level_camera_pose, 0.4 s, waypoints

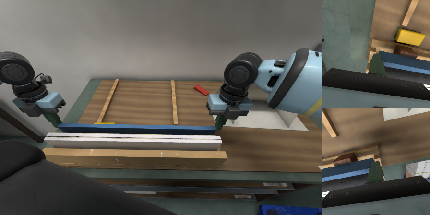R 201 377 262, 0 99 -10, 100 0 -2, 0. L -374 380 276, 1 99 -11, 100 -1 -2, 0. Base. Head 18 47. Camera 1319, 0 73 68, 100 0 0
R550594316500599490600500498000 L406595319501599489600499498000 B500500500 E500500

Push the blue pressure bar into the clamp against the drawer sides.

R549593316500599490600500498000 L407594318500599489600500498000
